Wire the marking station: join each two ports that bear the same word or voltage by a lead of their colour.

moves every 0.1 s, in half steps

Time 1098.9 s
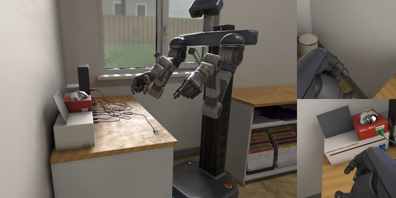C513 R492549494493565424401505513024t515520625i515574626m506544574r490540566l479539559e514566589 L530544454427568506509500600019t515476624i515429625m506457574r490460566l479461560e587576515

R601538457504466503500
R603556468504472503500
R605558472501474504500
R603560472501474504500e525516509
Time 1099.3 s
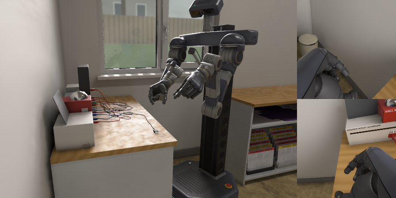C513 R515561486507567426400502492024t515520625i515574626m506544574r490540566l479539559e521570589 L530544455427568507509500600019t515476624i515429625m506457574r490460566l479461560e587576515

R601560471502472502500e519512507
R592554474502474502500e518510500
R575544480502480502500e514506498
R554530487502486502500
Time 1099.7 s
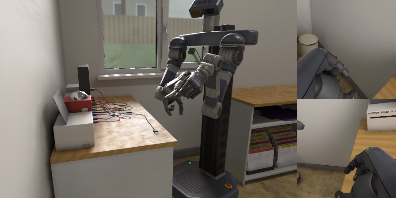C513 R534573481518568429403500475024t515520625i515574626m506544574r490540566l479539559e525572590 L530544454427568506509500600019t515476624i515429625m506457574r490460566l479461560e587576515

R535520493500490500500
R519510496
R508502501500498500500
hold
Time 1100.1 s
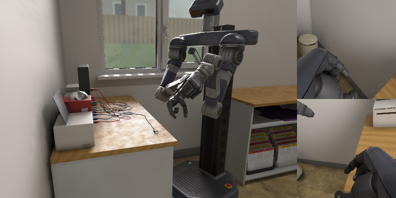C513 R538575480521568430404500472024t515520625i515574626m506544574r490540566l479539559e526572590 L530544454427568507509500600019t515476624i515429625m506457574r490460566l479461560e587576515

R500498502
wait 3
R498498502
hold
R500498502
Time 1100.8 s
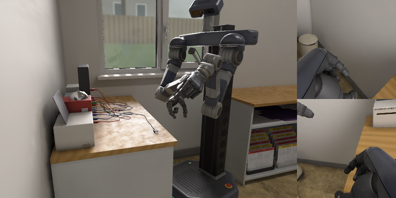C513 R538575480521568430404500472024t515520625i515574626m506544574r490540566l479539559e526572590 L530544454427568507509500600019t515476624i515429625m506457574r490460566l479461560e587576515

hold
hold
B501496499
B504484496
B508469492
